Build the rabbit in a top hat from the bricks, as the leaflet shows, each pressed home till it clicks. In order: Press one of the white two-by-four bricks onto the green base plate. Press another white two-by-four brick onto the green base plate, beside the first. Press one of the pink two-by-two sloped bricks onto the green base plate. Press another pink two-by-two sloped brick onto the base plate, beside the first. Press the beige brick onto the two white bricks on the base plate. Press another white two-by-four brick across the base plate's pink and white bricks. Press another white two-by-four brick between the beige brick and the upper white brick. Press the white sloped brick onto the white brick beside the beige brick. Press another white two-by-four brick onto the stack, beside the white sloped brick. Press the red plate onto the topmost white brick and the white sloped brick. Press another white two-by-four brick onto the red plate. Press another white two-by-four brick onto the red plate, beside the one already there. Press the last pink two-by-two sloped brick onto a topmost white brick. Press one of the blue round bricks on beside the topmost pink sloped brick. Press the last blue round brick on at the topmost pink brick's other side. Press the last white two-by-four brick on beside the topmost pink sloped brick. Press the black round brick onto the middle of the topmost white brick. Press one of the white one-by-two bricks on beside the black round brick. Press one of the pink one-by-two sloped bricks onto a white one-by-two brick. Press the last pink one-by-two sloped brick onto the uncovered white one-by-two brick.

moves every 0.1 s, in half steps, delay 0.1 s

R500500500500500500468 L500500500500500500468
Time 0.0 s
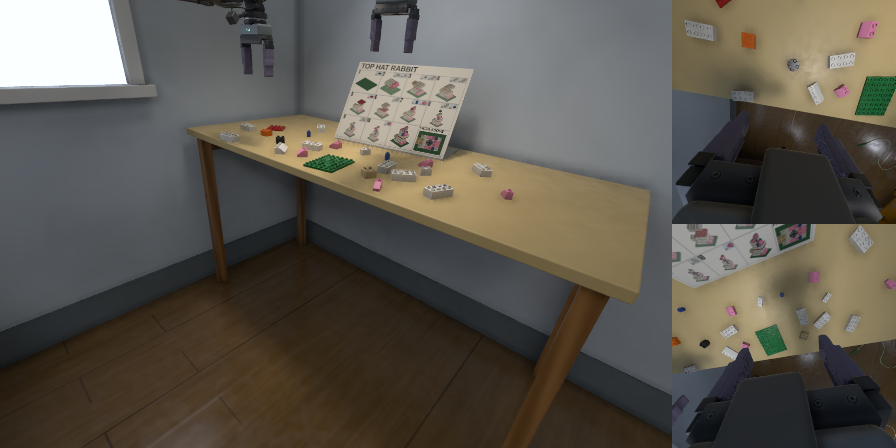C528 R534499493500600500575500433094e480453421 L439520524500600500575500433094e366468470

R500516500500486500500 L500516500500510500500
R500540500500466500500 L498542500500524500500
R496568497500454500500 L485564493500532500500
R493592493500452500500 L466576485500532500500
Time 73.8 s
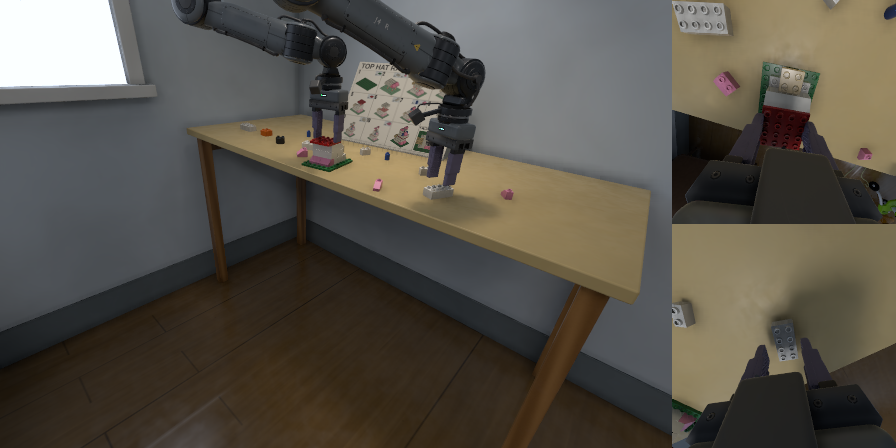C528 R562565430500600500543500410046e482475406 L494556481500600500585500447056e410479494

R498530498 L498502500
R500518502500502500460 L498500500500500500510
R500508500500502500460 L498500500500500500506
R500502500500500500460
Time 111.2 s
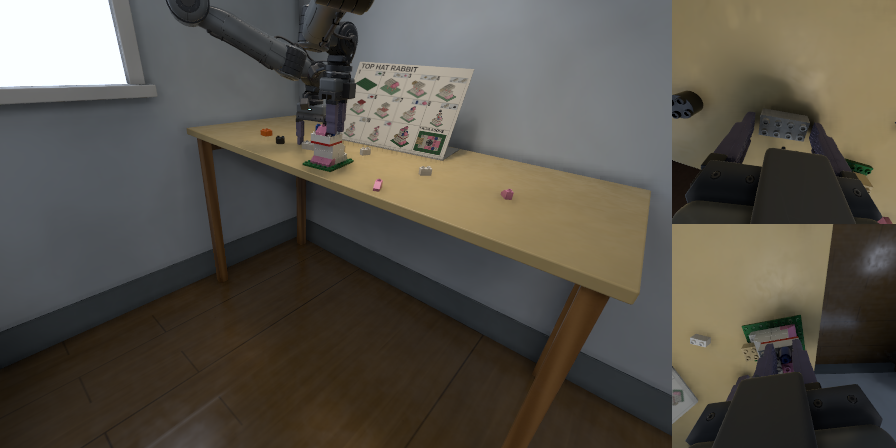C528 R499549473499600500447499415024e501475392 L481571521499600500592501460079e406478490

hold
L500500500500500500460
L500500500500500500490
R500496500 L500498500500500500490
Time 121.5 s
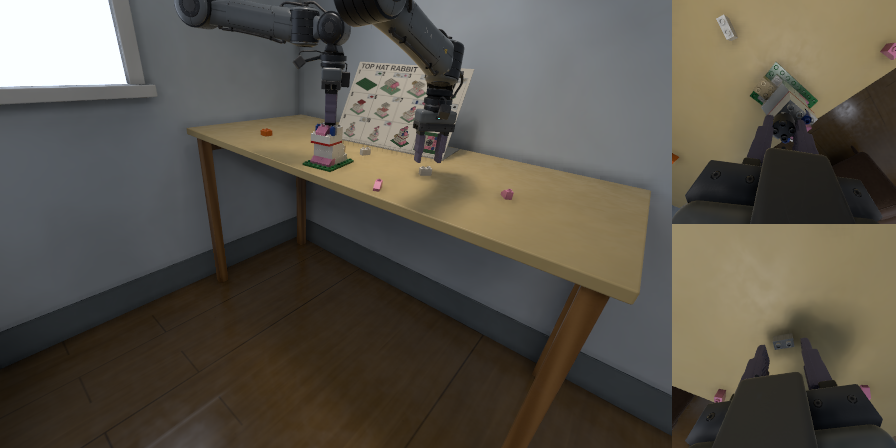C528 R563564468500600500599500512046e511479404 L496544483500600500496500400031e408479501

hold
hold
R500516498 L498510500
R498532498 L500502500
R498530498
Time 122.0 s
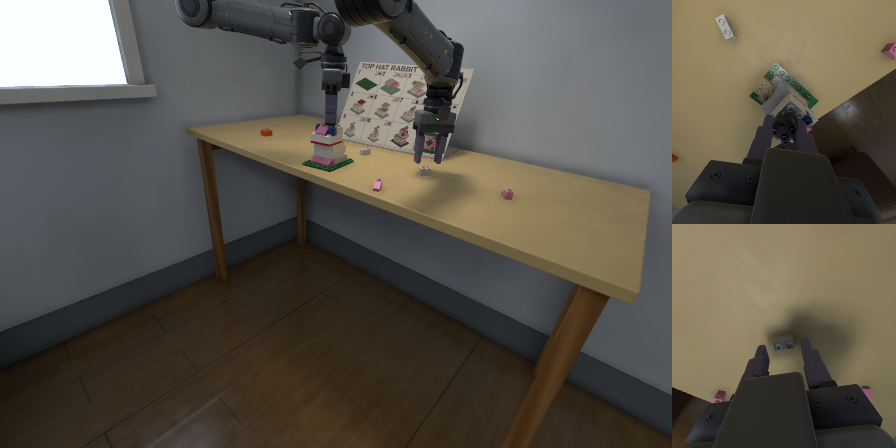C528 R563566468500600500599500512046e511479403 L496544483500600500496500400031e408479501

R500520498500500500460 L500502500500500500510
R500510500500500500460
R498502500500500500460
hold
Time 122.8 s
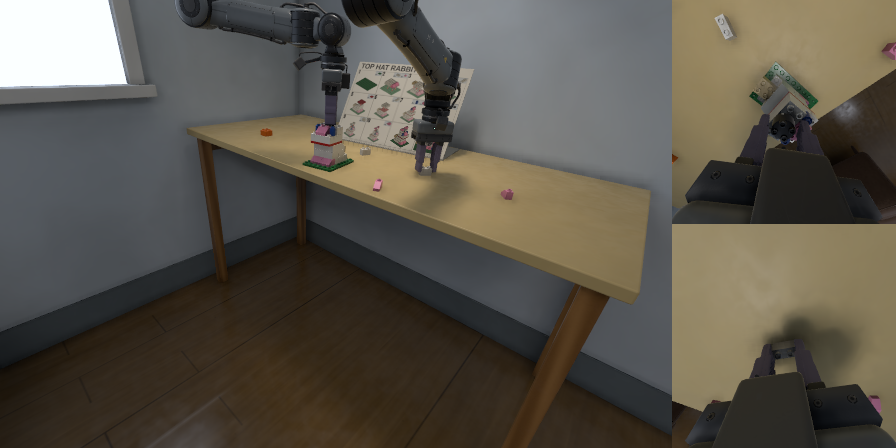C528 R563571468500600500599500512030e514479404 L496544483500600500496500400041e408479501

R491456502 L502460511500502500505
R464438507500490500500 L510462543500516500500
R434428511500476500500 L517474577500532500500
R409432516500466502500 L523502599500548500500
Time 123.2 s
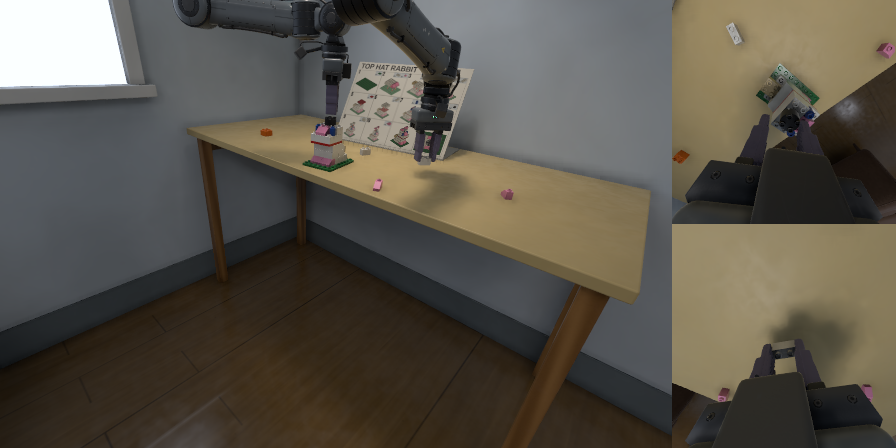C528 R560562469500600500599500515030e508478402 L497538487500600500491500400041e408479500

R396438518500460502500 L525532609500558500500
R392440521500456500500 L524554611500562500500
R390440520500454500500 L525562607500564500500
R390442520500456502500 L523564599500564500500
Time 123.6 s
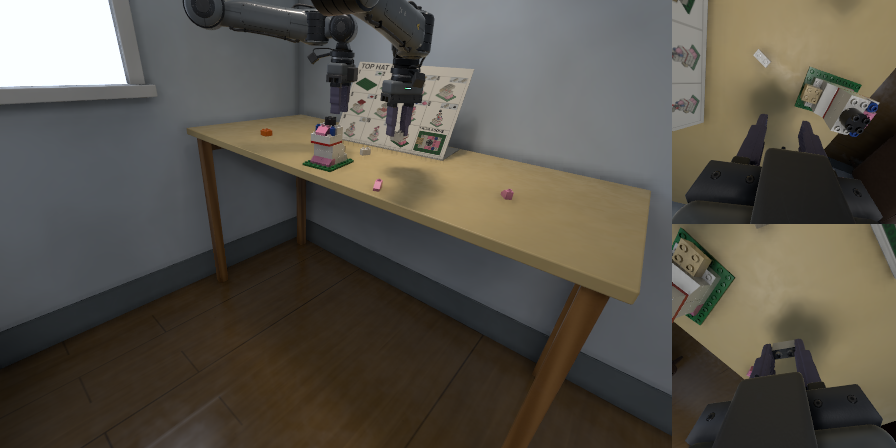C528 R538547473501600500590500543030e500476394 L503543510500600499451499413046e415480499

R388448520500456502500 L520558590500562498500
R388464520500456502500 L514544570502552498500
R394482517500456502500 L509528545502538500500
R422502513500462502500 L506514520500522500500
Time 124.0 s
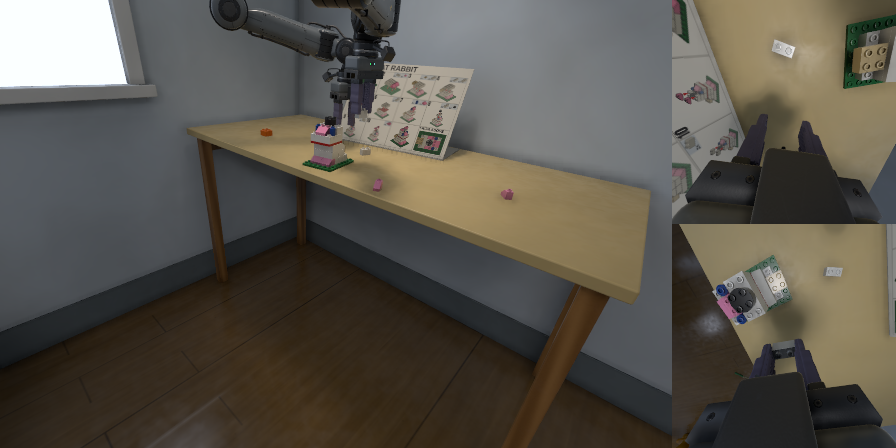C528 R513536478500600500571500571030e500475391 L507556530500600500417500444046e425478512

R453516509500472500500
R479514504500486500500
R494506501
hold
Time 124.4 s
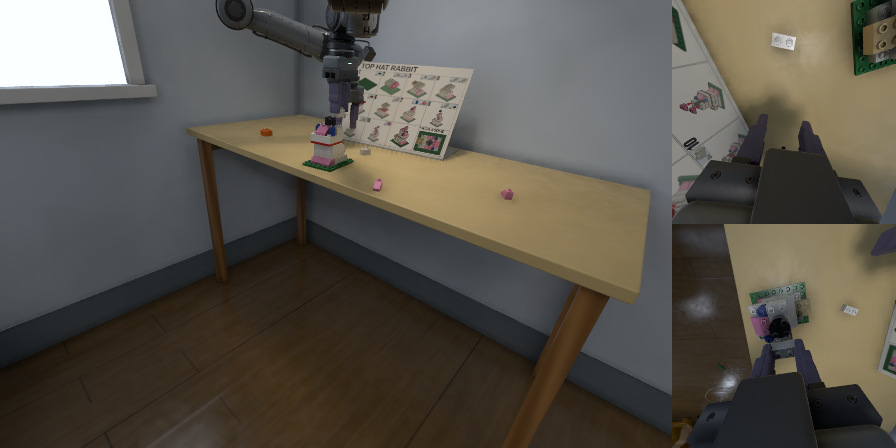C528 R501537480501600500554500584030e506476393 L508558532500600500412500452046e427478515

R500500500
hold
R500508500500498500500
R498518500
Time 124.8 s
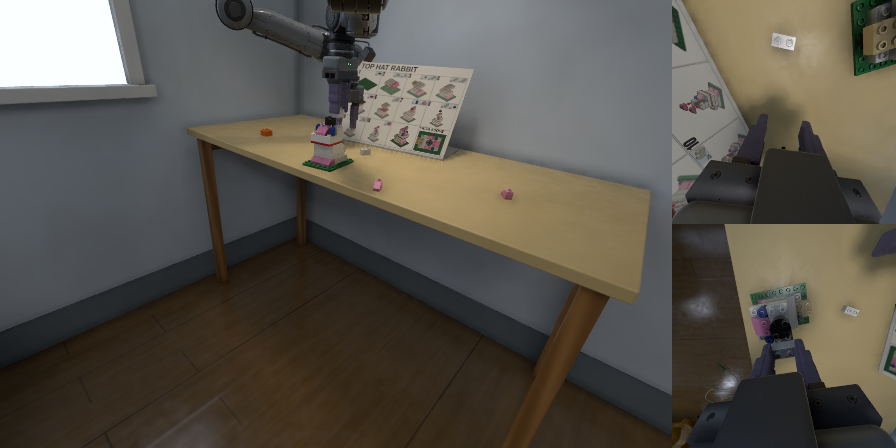C528 R501537480500600500554500584030e506476393 L508558532500600500412500452046e427478515

R498520500
R498520500
R498524500
R498524500 L497500504
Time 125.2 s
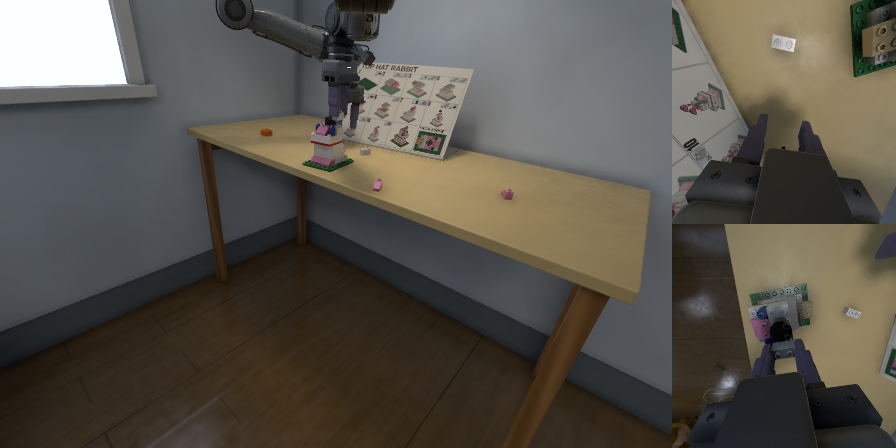C528 R501539480500600500553500585031e508476393 L509558532500600500412500452046e427478515

hold
R496520501
hold
hold
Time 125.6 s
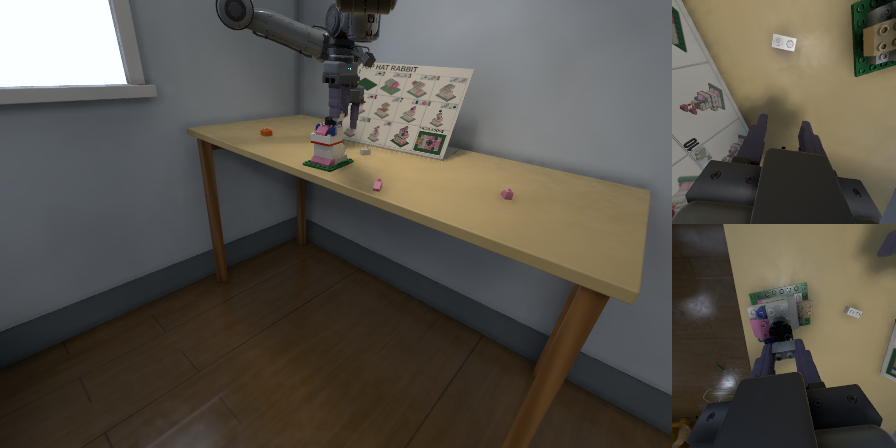C528 R501540479500600500553500585030e508476393 L509558532500600500412500452046e427478515

R493518503495500493500
R494518501489500485500
R496518501488502481500
R496518501489502483500
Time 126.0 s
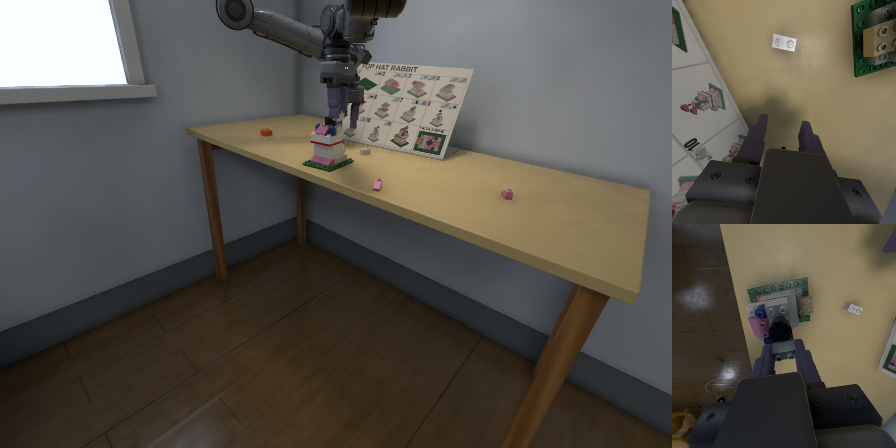C528 R501540480508600494554501584030e512477396 L508558532500600500412500452046e427478515

R496524499494500491500
R496530499
R494536501
R494540501
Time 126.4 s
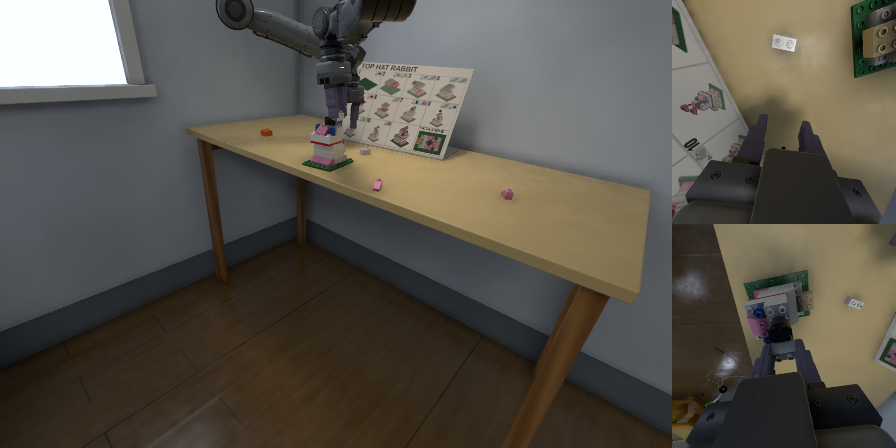C528 R501540480515598490554500584030e515478401 L509558532500600500412500452046e427478515

R494540501
R501522496
R502510498
R502514498
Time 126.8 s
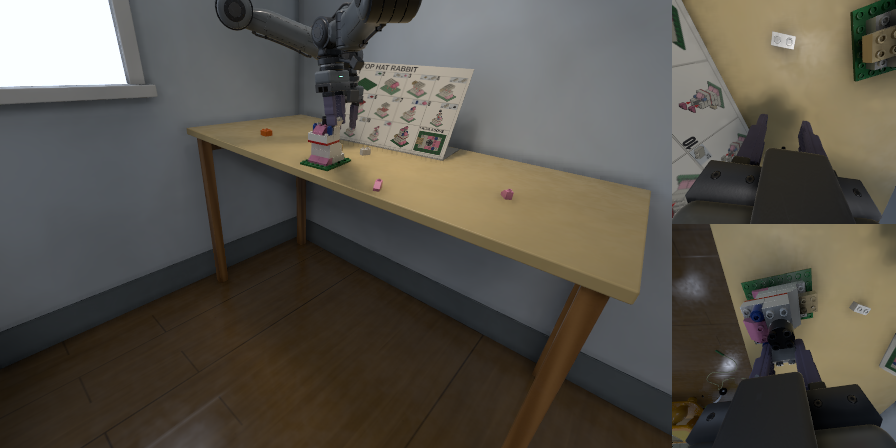C528 R500545480513599490554501584031e518478402 L508558532500600500412500452046e426478515

R502520498
R502524498
hold
R503526496
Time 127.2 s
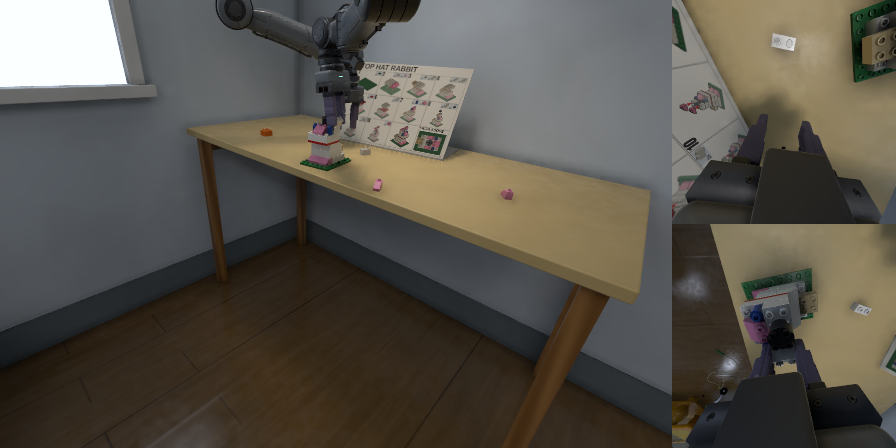C528 R500545480513599490554502584031e517478402 L508558532500600500412500452046e427478515

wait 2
R500522498
R500518498501500496510
R500518498503500496509
R502518498502500498500
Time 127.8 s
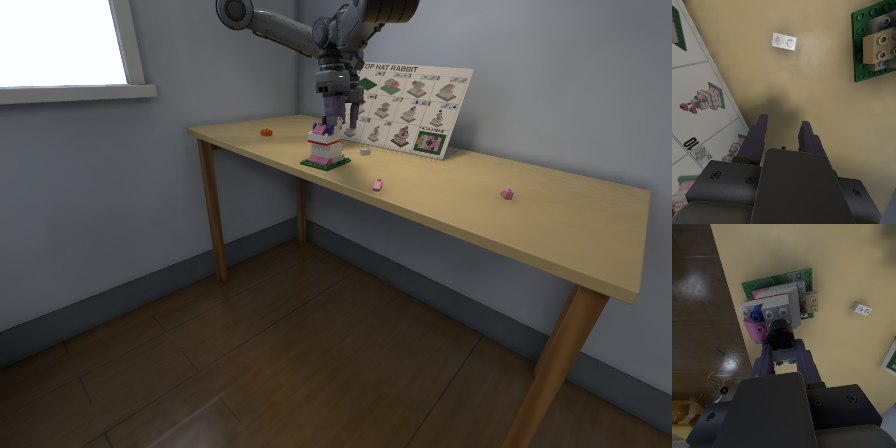C528 R500545480513598489554502584031e517478402 L508558532500600500412500452046e427478515

hold
hold
hold
R497514493504500501500
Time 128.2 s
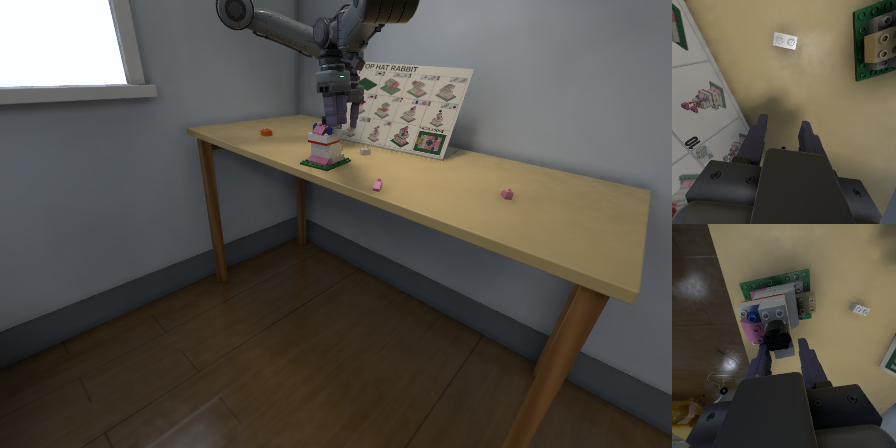C528 R501545481513599489554502584040e517478403 L508557533500600500412500452046e427478515

R495496495511500515500
R501474494519500526490 L501502494
R538466483517508518500 L515508477
R578480469507518506500 L537514459
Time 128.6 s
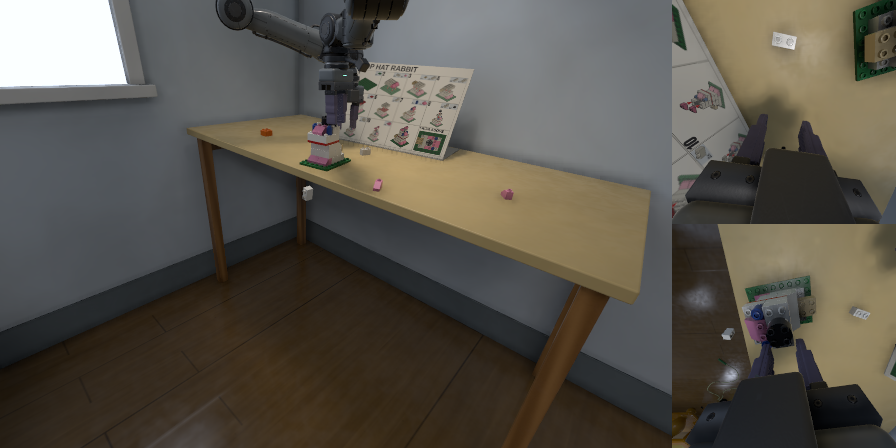C528 R500543480502600497554502584029e510477396 L508558532500600500412500452046e427478515

R605504456500528498500 L560522437
R612522450498534498500 L569528420
R617530446500534498500 L559526432
R617534448500534500500 L540516455
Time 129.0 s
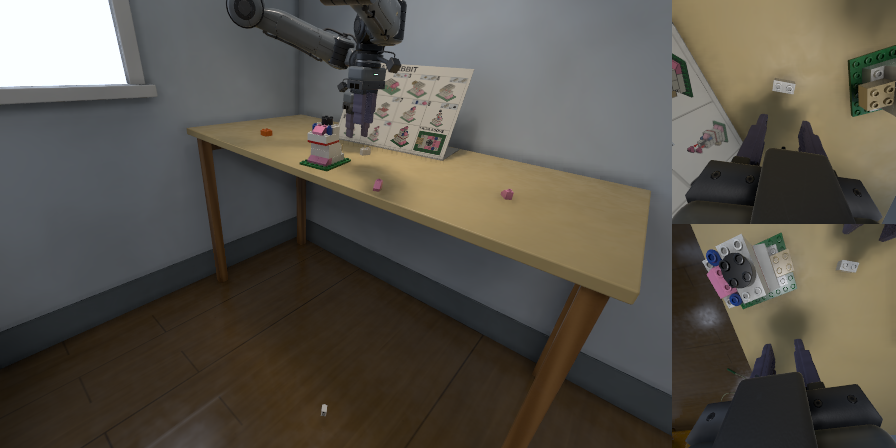C528 R521543471499600499569501572029e501474388 L520562519499600500412499452046e437476514

R614534450500536500500 L516508481
R614532452500536498500e507510526 L503502496
R616534450498534498500e525512530
R619534449498534498500e532514533 L502500498
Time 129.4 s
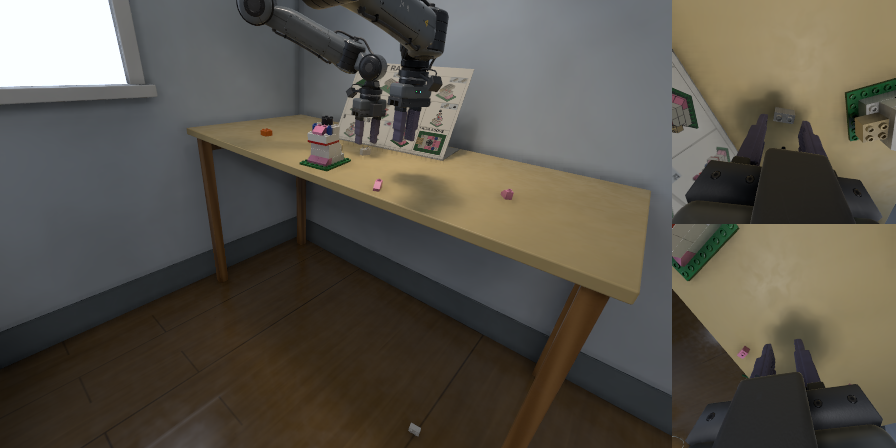C528 R546550459499600500586501551029e497475392 L524565513499600500412500452046e443475513

R614532450500536500500e543512531
R614532450500536500500e556510528
R616532450498534498500e567506522
R615532448498534498500
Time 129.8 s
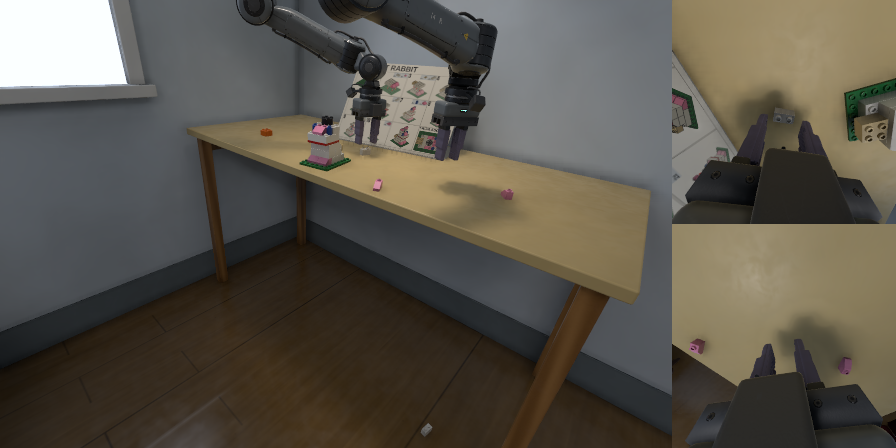C528 R572558447499600500597501526029e506478400 L525565512500600500412500452046e443474513

R610532451500534500500
R603530456500534500500
R578520467498528498500
R550512477498522498500
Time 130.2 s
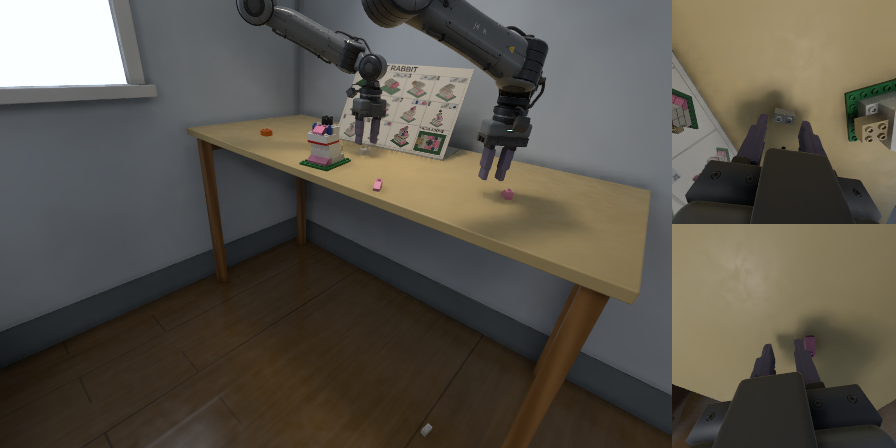C528 R597565436499600500600501499029e524477404 L525565512500600500412500452046e443475513

R521508488
R505504497500504500500
hold
hold
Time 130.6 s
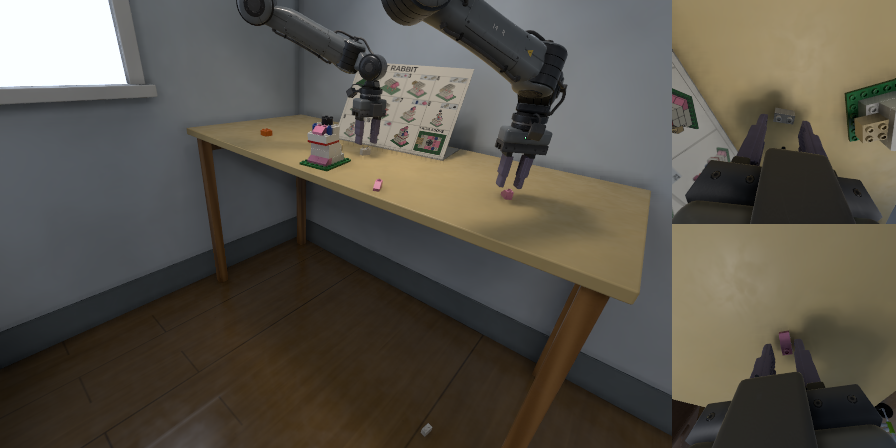C528 R604567433499600500599501489029e529476405 L525565512500600500412500452046e443475513

hold
R500500500 L500518500
L500534498
L500530498
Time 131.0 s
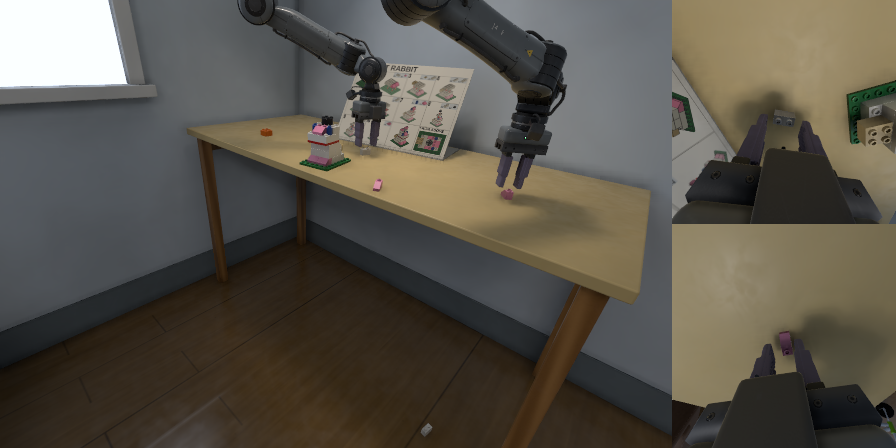C528 R604567433499600500599501489029e529476405 L525567512499600500412499452046e444474513

L500520500500500500460
L500512502500500500460
L500504500500500500460
hold
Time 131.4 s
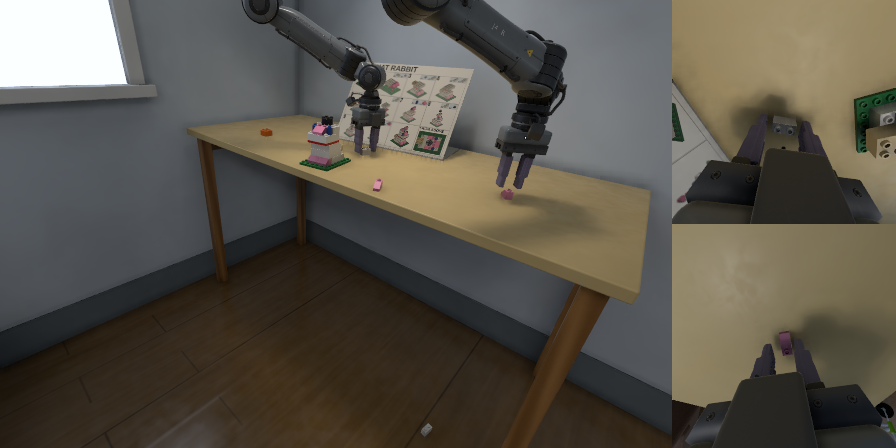C528 R604567433499600500599501489029e529476405 L525571512499600500412499452046e447473513

hold
L500498500500500500461
hold
hold
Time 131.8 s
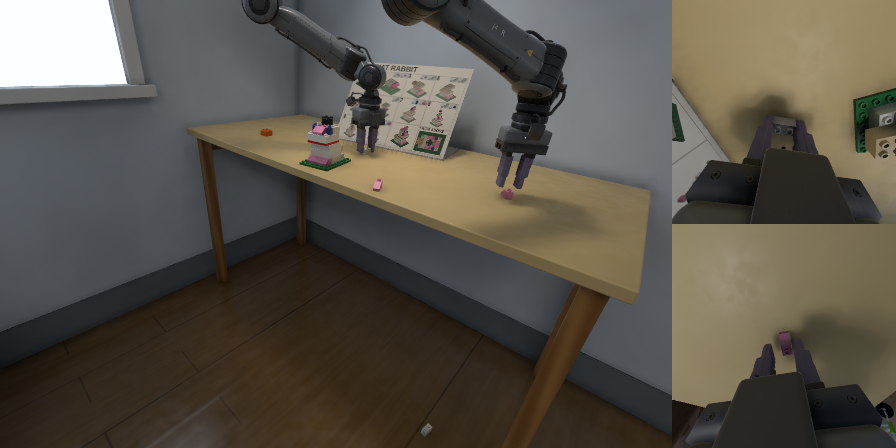C528 R604567433499600500599501489029e529476405 L525571512500600500412500452031e447473513

R500498500 L500498500
R504490501500498498500 L498478500
R506484501498498498500 L495452495
L477426483500492500500
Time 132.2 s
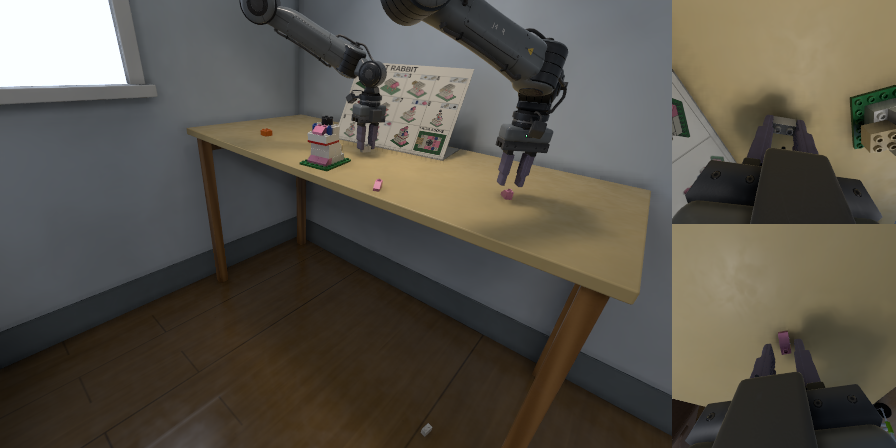C528 R604565433500600500599500490029e529476405 L525567512500600500412500452031e445474513

R500496500 L459406471500484500500
L443400462500476500500
L434404456500472502500
L425420450500470502500
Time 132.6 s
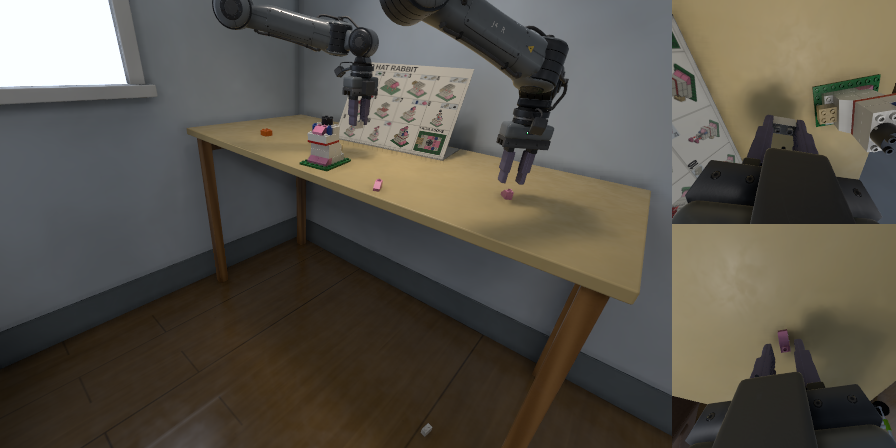C528 R604564433500600499599500490029e529476405 L515547505501600500420500440031e429479505

L418436442500468502500
L412464439500468502500
L416488440500470500500
L436506454500474500500
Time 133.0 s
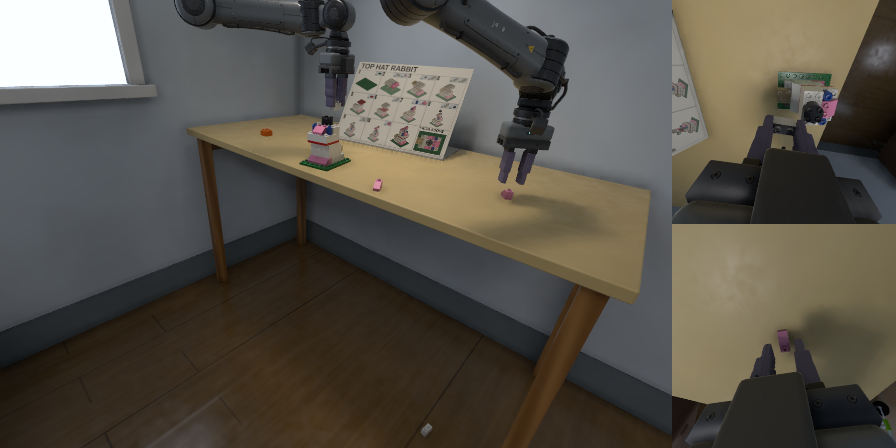C528 R604564433500600499599500490029e529476405 L496535493500600500436500423031e410479496

L459516471500480502500
L482512486
hold
L500500500500498500500
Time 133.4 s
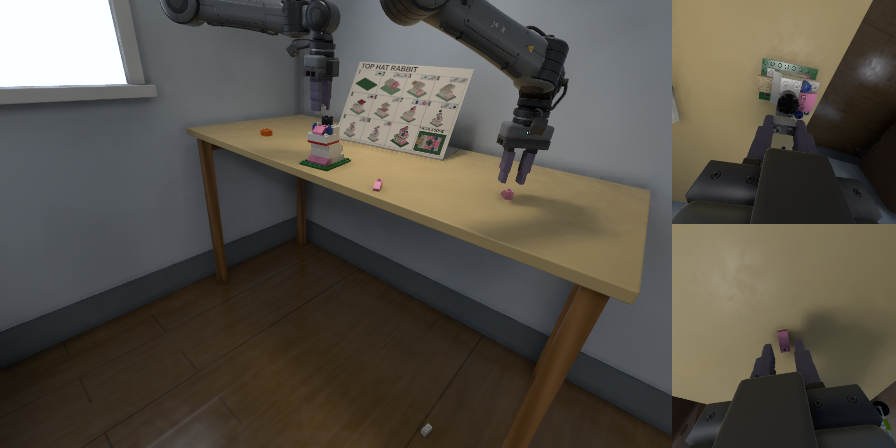C528 R604564433500600499599500490029e529476405 L489537488500600500446500416031e400478499

hold
hold
L498510500
L498518500
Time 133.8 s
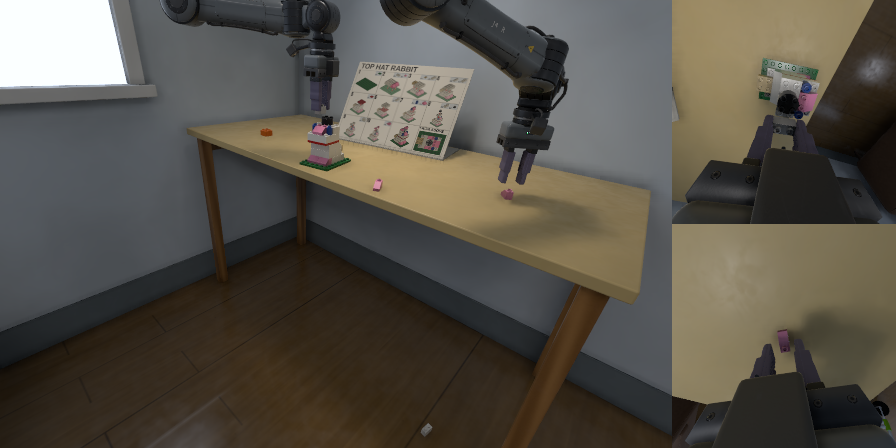C528 R604564433500600499599500490029e529476405 L489537488500600500446500416031e400478499

L500520500
L500518498
L500514498
hold
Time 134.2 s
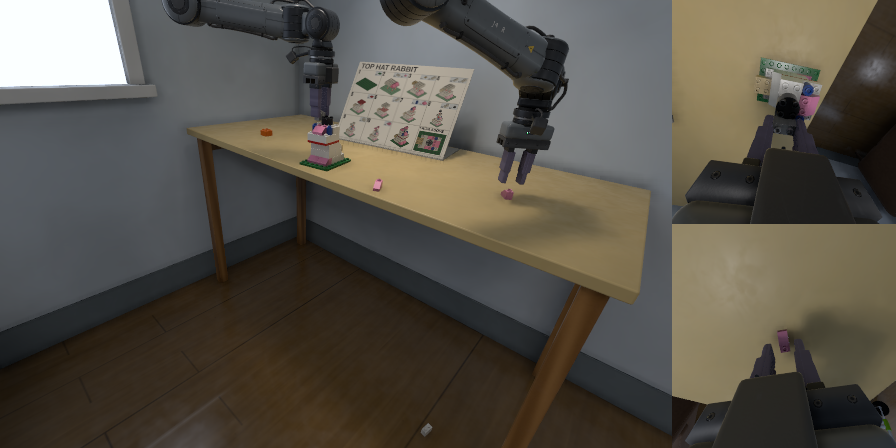C528 R604564433500600499599500490029e529476405 L488542487500600500446500416031e401478501

L500502500
hold
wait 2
L502502498500502500500
hold
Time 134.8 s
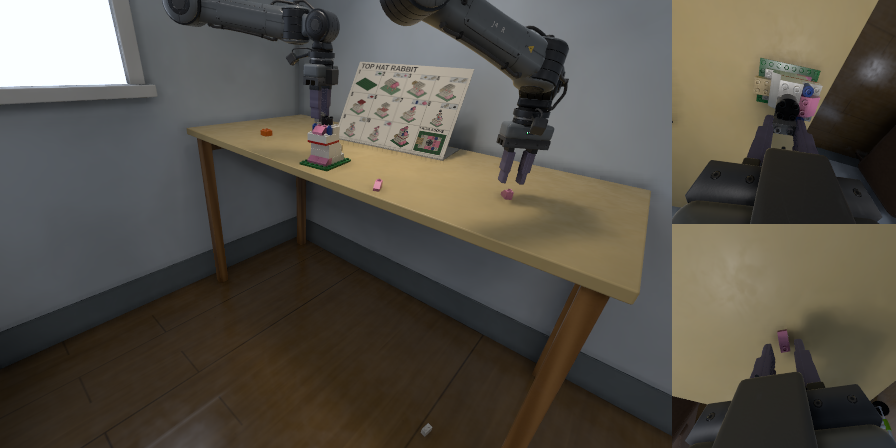C528 R604564433500600499599500490029e529476405 L489542487500600500446500416031e401478501

L500504500
L498506502
L498508502
L500512500
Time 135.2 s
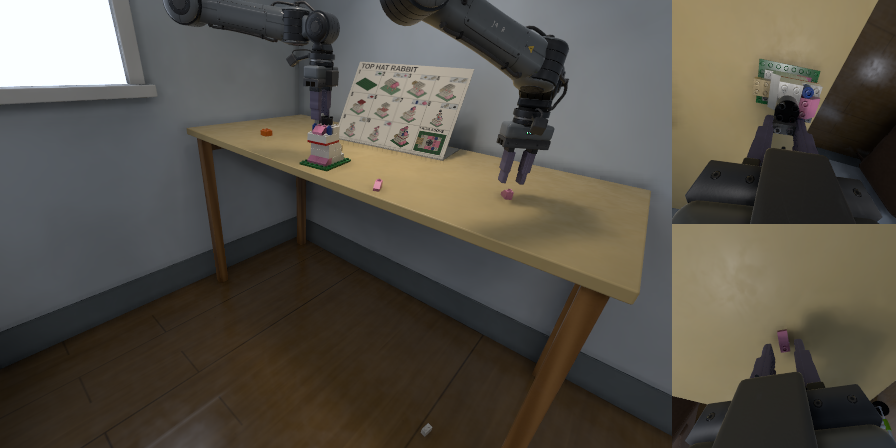C528 R604564433500600499599500490029e529476405 L489543487500600500446500416031e401478502

L500514500
L500514500
hold
hold
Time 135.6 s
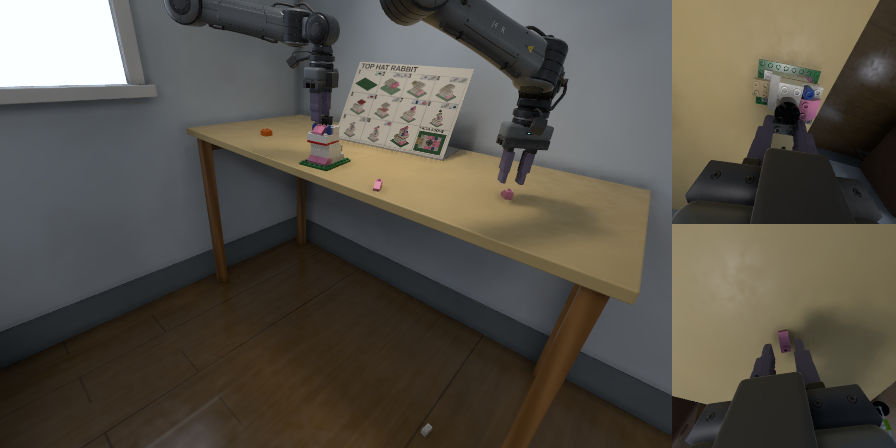C528 R604565433500600499599500490029e529476405 L489544487500600500446500416031e401478502

L500508500
L500502500500500500510
hold
hold
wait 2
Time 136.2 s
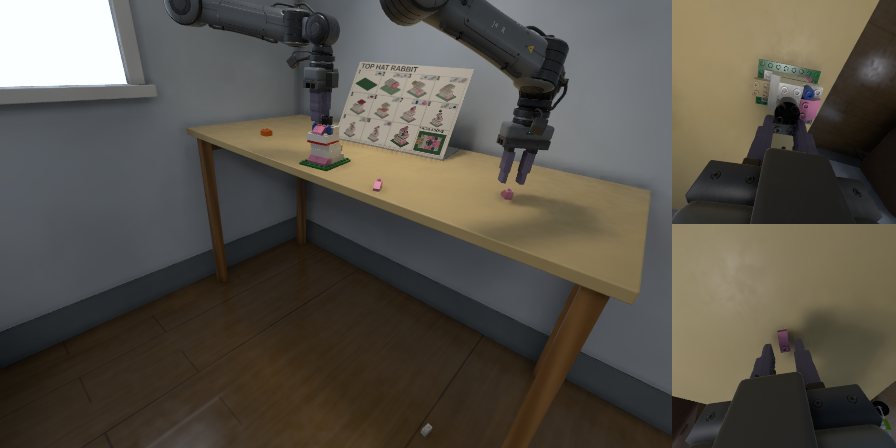C528 R604564433500600499599500490029e529477405 L489544487500600500446500416031e401478502

hold
L500496500
L498478500
L491462496500498500506
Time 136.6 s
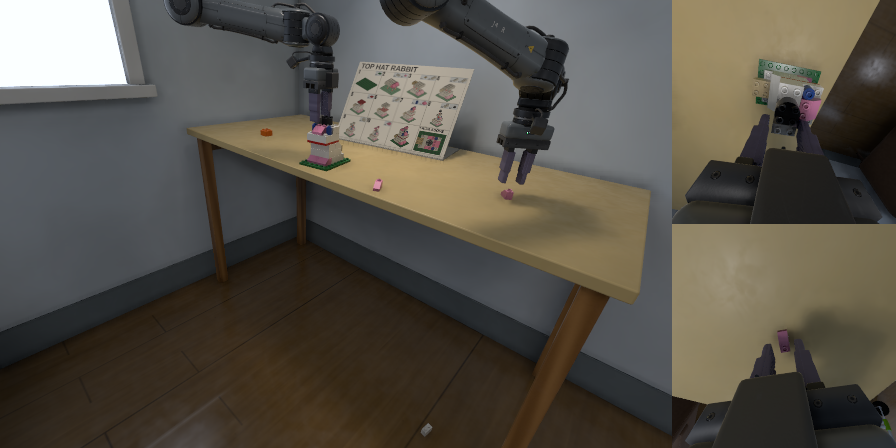C528 R604564433500600499599500490029e529476405 L489544487500600500446500416041e401478502

L465460491500482500500
L434470484500462500500
L406496479500446500500
L395522474500434500500
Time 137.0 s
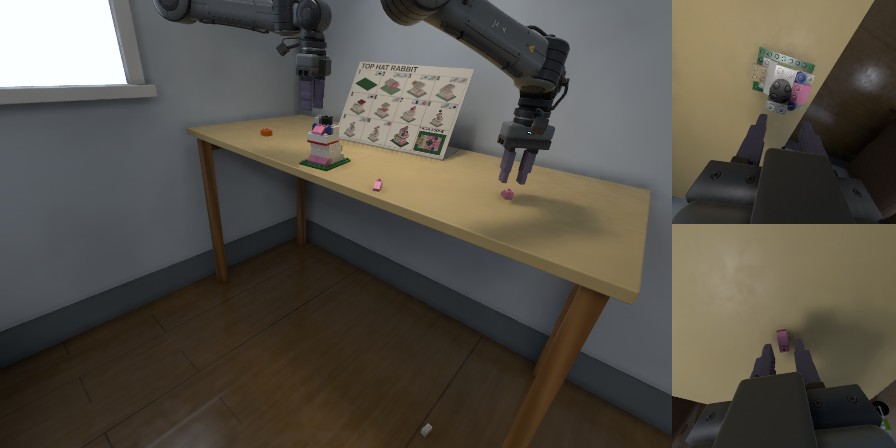C528 R605564433500600499599500490029e529476405 L481536485500600500459500409047e393476501

L401540476500428500500
L414546480500430500500
L436538485500440500500
L457526489498454500500
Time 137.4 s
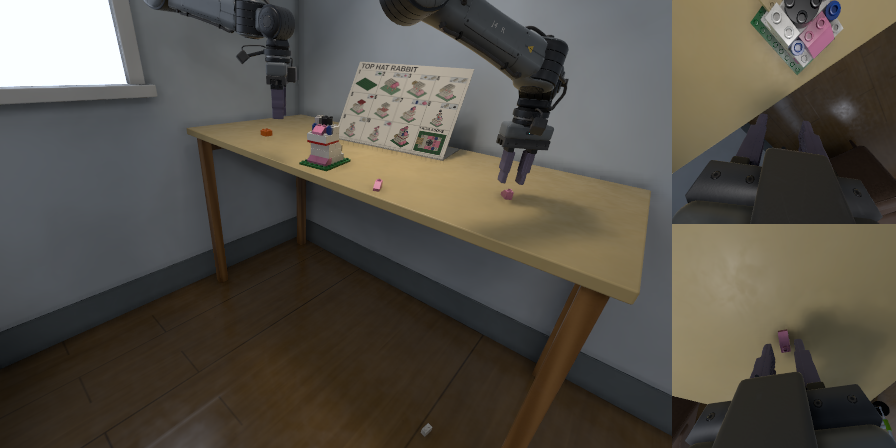C528 R604564433500600499599500490029e529476405 L459544481500600500510500400047e379469518

L479514494498476500500
hold
hold
hold
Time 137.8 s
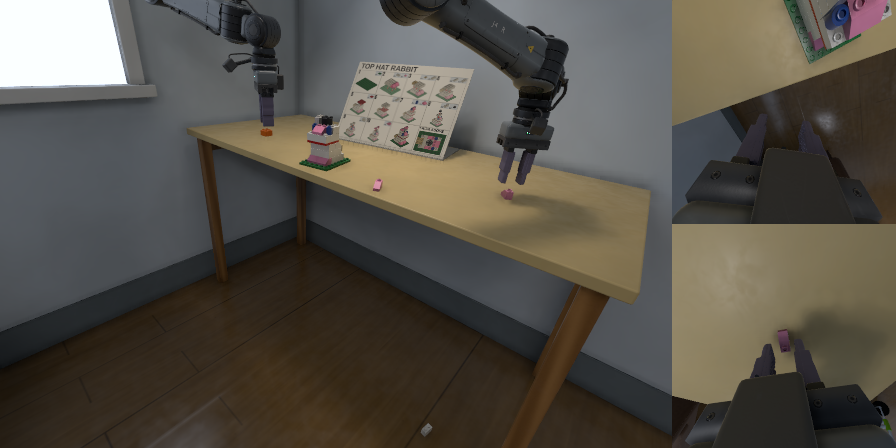C528 R604564433500600499599500490029e529476405 L453547479500600500531500405047e377467521

L500500500500500502500
B495497506
B487491516
B477484527
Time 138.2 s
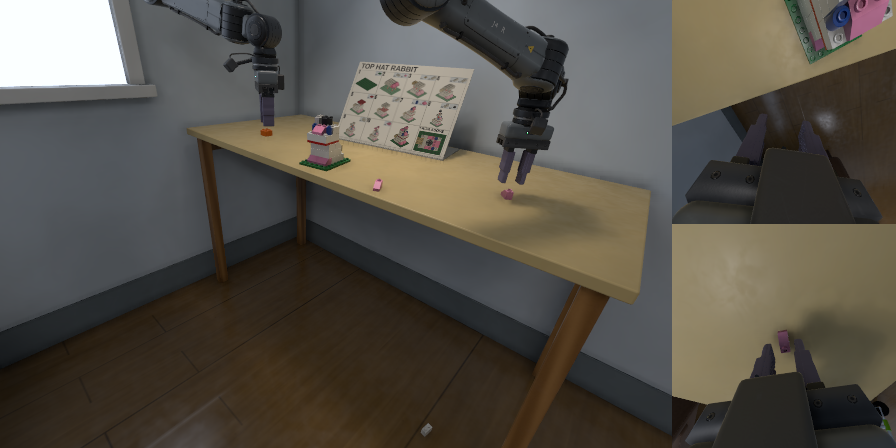C528 R604564434500600499600500490029e529476404 L453547479500600500532500405047e376467518

B469478537
B462473546
B456469553
B452466559
